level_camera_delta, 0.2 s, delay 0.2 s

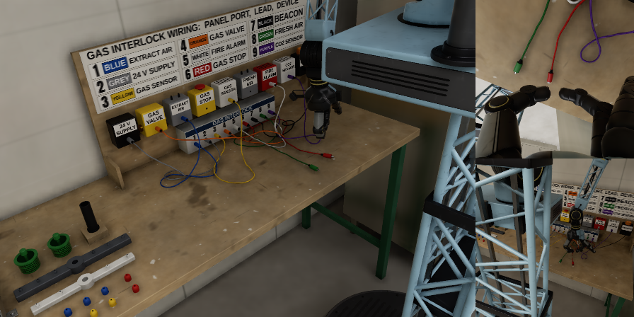R 236 661 1196, 10 99 3, 37 -7 93, 14, tips 0 -20 158, 30 125 157, 0 17 160, -30 124 157. Base. Camera 757, -5 53 85, 100 9 0

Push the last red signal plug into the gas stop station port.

R503507495499513500501t500500500i500500500m500500500r500500500 B500500500
